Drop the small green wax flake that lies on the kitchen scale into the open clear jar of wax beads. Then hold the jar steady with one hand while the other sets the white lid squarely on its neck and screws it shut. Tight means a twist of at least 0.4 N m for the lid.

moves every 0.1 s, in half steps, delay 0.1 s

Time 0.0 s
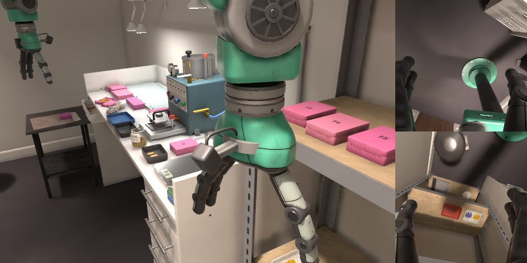C522 R510559326500600500427500568126t500425646i512574647m488574647e452465321 L358551514500600500579500439126t500575645i512426647m488426647e332463459

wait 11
Le510502494
hold
Le516504492
Le520506490
hold
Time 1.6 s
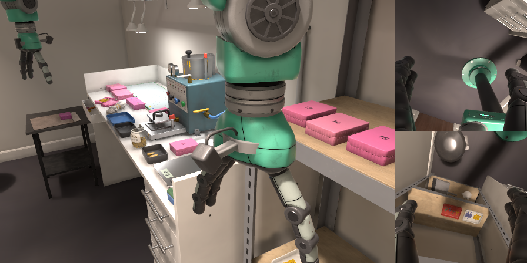C522 R510559326500600500427500568126t500425646i512574647m488574647e452465321 L358551514500600500579500439126t500575645i512426647m488426647e334463458

Le515506493
Le518510491
hold
Le512510493
hold
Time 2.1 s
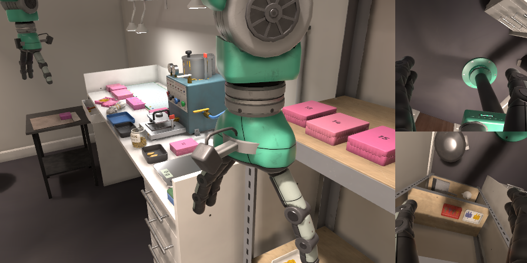C522 R510559326500600500427500568126t500425646i512574647m488574647e452465321 L358551514500600500579500439126t500575645i512426647m488426647e339466455

Le513512494
Le513514494
Le511516495
hold
Le508514497
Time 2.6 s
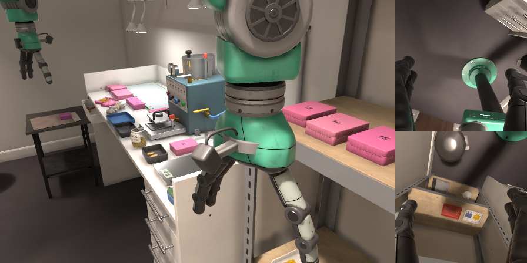C522 R510559326500600500427500568126t500425646i512574647m488574647e452465321 L358551514500600500579500439126t500575645i512426647m488426647e342469454

hold
Le507516496
Le507518496
hold
R495500510500506500500t500504500i500496500m500496500 L507504503501502494500t500495500i500505500m500505500e502512496
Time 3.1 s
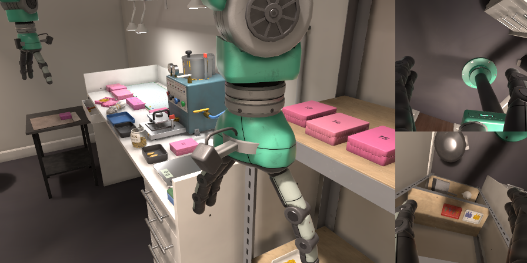C522 R510559326500600500427500568126t500425646i512574647m488574647e452465321 L358551514500600500580500439126t500575645i512426647m488426647e344473453

R483502534500518500500t500510500i500490500m500490500 L521520508507506484500t500490500i500510500m500510500e502508492
R472502562500530500500t500512500i500489500m500489500 L532536513511512472500t500488500i500512500m500512500
R461504585500542500500t500510499i500489499m500489499 L544548515516516462500t500490500i500511500m500511500
R453504599500550500500t500508499i500489499m500489499 L550556521522518456500t500492500i500511500m500511500
R450506606500554500500t500506500i500489500m500489500 L556560522525518454500t500494500i500510500m500510500
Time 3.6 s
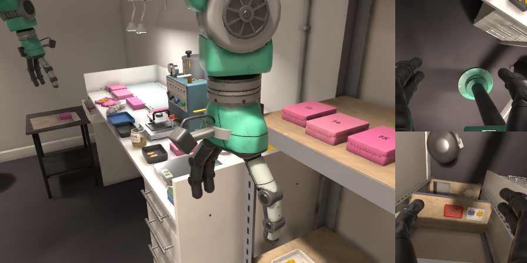C522 R503560341500600500447501585104t500439646i512559647m488559647e445464334 L366559517523597508572489432104t500561646i512440647m488440647e342475451

R450506609501556502500t500505500i500488500m500488500 L558564521528518454500t500495500i500504500m500504500
R450506606503554501500t500506500i500487497m500487497 L557566519529518456500t500494500i500504500m500504500e455520533
R454504604503552501500t500507500i500488493m500488493 L556564515530516458500t500499500i500505500m500505500e459536544
R459504596502548499500t500508500i500487487m500487487 L550558516530512460500t500502500i500501500m500501500e462546549
R462506590500546500500t500509499i500488487m500488487 L547556515527510464500t500498500i500501500m500501500e468556558
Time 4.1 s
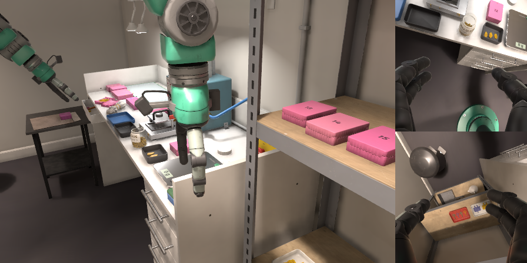C522 R491561367500600500489500599078t500447645i512542644m488542644e436465352 L381573523559578522555481419088t500554646i512449647m488449647e333479458

R463508589503546501500t500509495i500489491m500489491 L546556516527510467500t500491500i500506500m500506500e465566569
R469508590503546501500t500510491i500490496m500490496 L547552515528510466500t500496500i500499500m500499500e468576574
R472510591503546501500t500510488i500498499m500498499 L547556515528510466500i500498500m500498500e484592573
R474514591503546501500t500512489i500496500m500496500 L549554519530508465500
R476516590504546500500t500510493 L550556521530506465500
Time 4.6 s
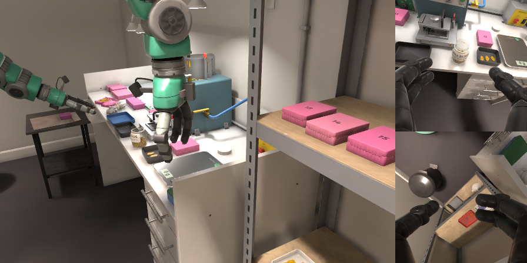C522 R482563391501600500531500595047t500462637i512526631m488526631e427469370 L394587527581549531542488410083t500551646i512450647m488450647e326498476

R481520594504548500500t500508497 L550562521528506466500
R486522598504550500500t500506499 L547572518524504471500
R491524600506550499500t500497502i500497499m500497499 L546576516522502475500
R499530604508554497500t500502500i500500499m500500499 L539570513514502484500
R507536611508556497500t500502499 L530560510
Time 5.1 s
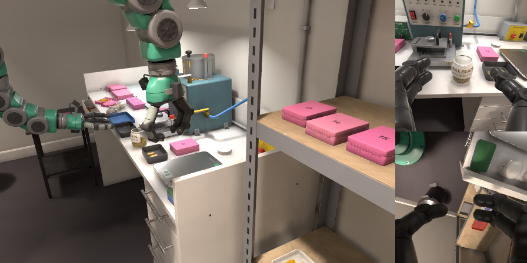C522 R478569420503600503573496568034t500472631i512523631m488523631e426479387 L408605533592516536537500407085t500552646i512449647m488449647e334536494

R517542612511556498500i500501500m500501500 L517536504
R525544612512554497500 L506514499
R529548604513552499500
R534544597513548499500
R538542592513544499500e556558538
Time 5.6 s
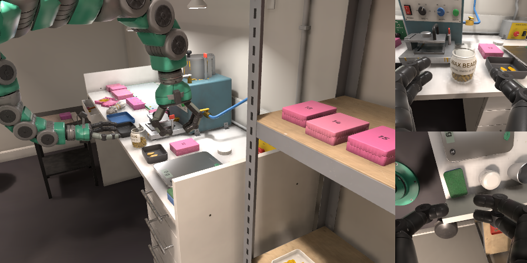C522 R483581449507599508596491525031t500475629i512523630m488523630e440496399 L411612534592514536536500407085t500552646i512449647m488449647e335541496

R542546594513542499500e550552551
R546552589512538497500e546554559
R553556585512534497500e540562560
R556556576511528498500e537570559 L500500500
R558558563510522496500e533576553
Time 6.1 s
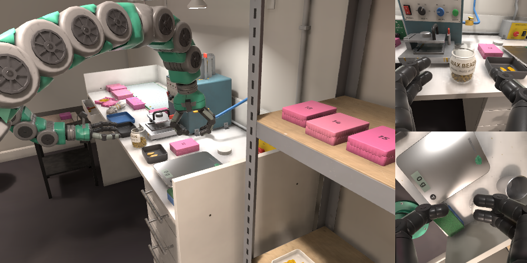C522 R493592471510598514599491492031t500475629i512524630m488524630e451509411 L411612534592514536536500407085t500552646i512449647m488449647e335541496

R560554555508518495500e527584547
R555546543507514496500e521584538
R544538534505510497500
R535528523502506496500
R519516512502504496500
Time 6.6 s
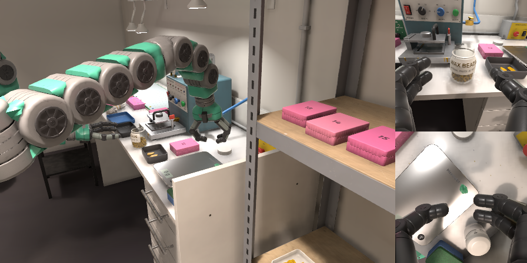C522 R507605486513597518597491476031t500475629i512524630m488524630e460537424 L411612534592514536536500407085t500552646i512449647m488449647e335541496

hold
R503500498
hold
hold
R500518500500488500500
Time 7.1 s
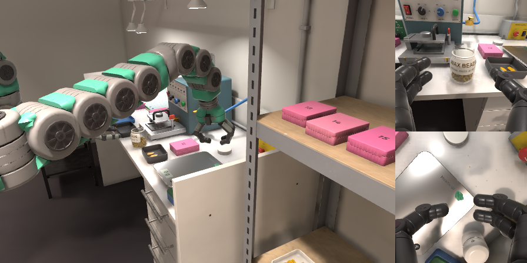C522 R509606487515597519596490474031t500475629i512524630m488524630e460537424 L411612534592514536536500407085t500552646i512449647m488449647e335541496

R501536502501476502500
R502554503501468502500
R502562503501462502500
R501560502503462501500
R503550501503466501500
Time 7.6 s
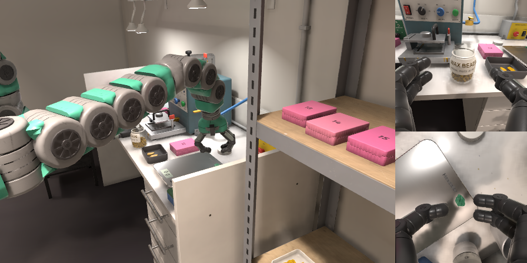C522 R509619488509597522600491500031t500475629i512524630m488524630e465547422 L411612534592514536536500407085t500552646i512449647m488449647e335541496

R500542500503476501500
R498536501503488501500
R501522502502496499500
R502518499500498500500
hold
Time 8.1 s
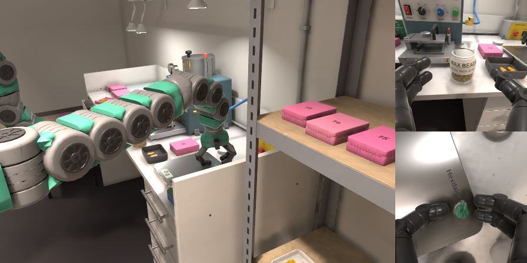C522 R508627488505597525598491515031t500476628i512524630m488524630e467553421 L411612534592514536536500407085t500552646i512449647m488449647e335541496

hold
Rt500499502m500500501
hold
Rt500501502i500498500m500498501
R503504498t500504502i500495501m500496501
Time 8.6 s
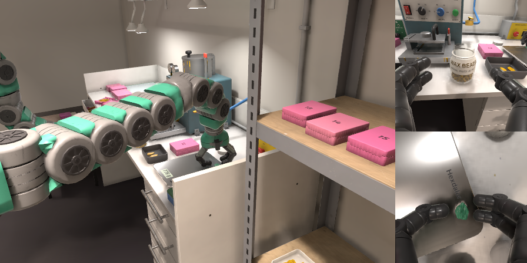C522 R508627488505597525598491515031t500476628i512524630m488524630e467554421 L411612534592514536536500407085t500552646i512449647m488449647e335541496

R503502498
R502502499t500503501i500495500m500496501
Rt500502501i500495500m500495501
Rt500502501i500495500
Rt500503501i500495500m500495501
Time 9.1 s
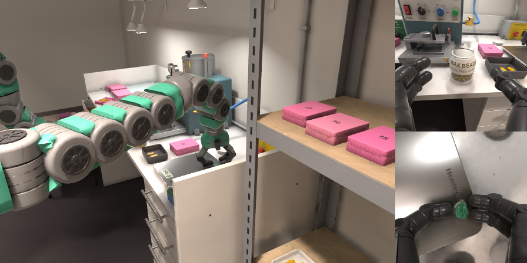C522 R509627488505597525598491515021t500480629i512517631m488519630e467553420 L411612534592514536536500407085t500552646i512449647m488449647e335541496

Rt500503500i500495499m500495500
Rt500503500i500495500m500495500
Rt500504500i500495500m500495500
Rt500504500i500495500m500496501
Rt500499500i500495500m500501501
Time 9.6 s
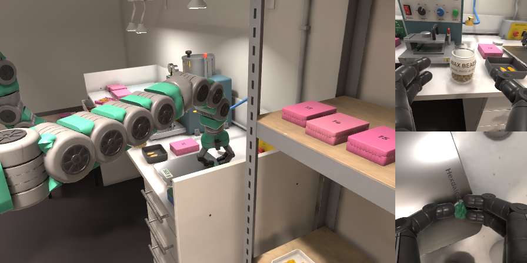C522 R509627488505597525598491515011t500484629i512510631m488513630e467553420 L411612534592514536536500407085t500552646i512449647m488449647e335541496

Rt500501499i500500499m500499500
Rt500503498i500500499m500498499
R500502500t500504498i500499498
Ri500499499
hold
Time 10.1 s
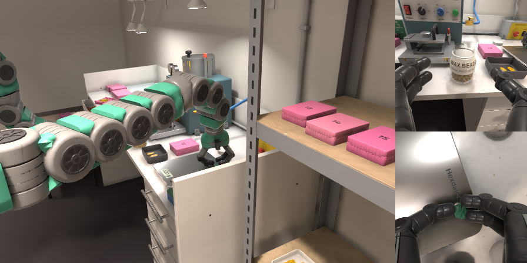C522 R509627488505597525598491515009t500484629i512507630m488513630e467553420 L411612534592514536536500407085t500552646i512449647m488449647e335541496

hold
R502494499
R500486500
R498474504t500503499i500499500m500497499
R493464507m500498500
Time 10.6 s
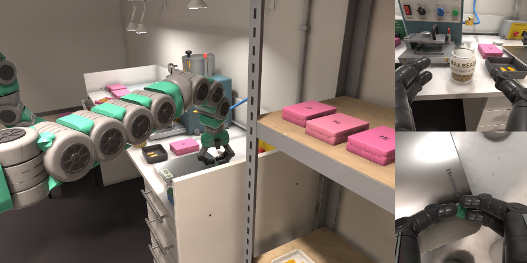C522 R509626488505597525598491515005t500487628i512507629m488511630e467552420 L411612534592514536536500407085t500552646i512449647m488449647e335541496

R483446511502500499500t500501502i500500502m500499501
R474428519505500497500t500504501i500498501m500497501
R462414526506500499500t500504501i500498501m500496501
R451408535506500499500t500505500m500495500
R440426544506500499500t500499500i500499500m500499500
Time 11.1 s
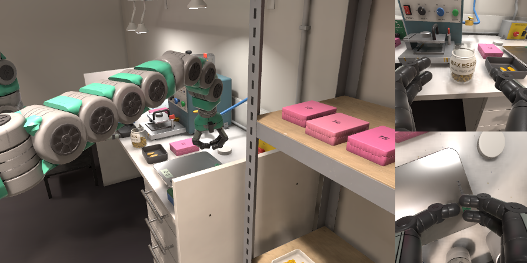C522 R503610492506596528598489515000t500491629i512505630m488508631e463538421 L411612534592514536536500407085t500552646i512449647m488449647e335541496

R456460532504500500500t500501499i500498499m500499499
Rt500502499i500497499m500498499
Rt500503499
R502502499i500498499
R511516491498500501500t500498500i500502500m500503500
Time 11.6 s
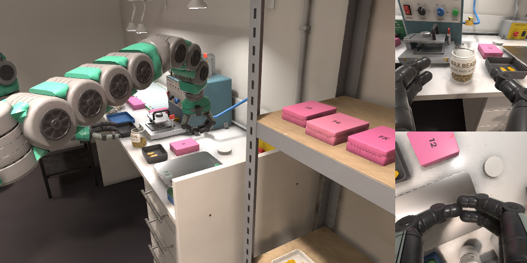C522 R495600498507595531598488514000t500493629i512503630m488505630e457531423 L411612534592514536536500407085t500552646i512449647m488449647e335541496

R526540481496500500500t500490502i500511501m500510501
R541564472494498501500t500485502i500513500m500516501
R551578464494498501500t500486501i500517501m500515501
R551576464494498501500i500512500
R540570470t500496499
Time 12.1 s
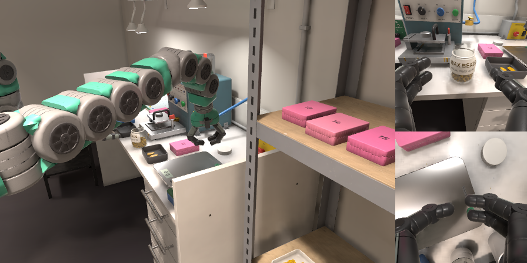C522 R504614491505596526598490516023t500479630i512518631m488520631e465545421 L411612534592514536536500407085t500552646i512449647m488449647e335541496

R524556482497500499500
R511542491
R503530498
R502520499
R500512500
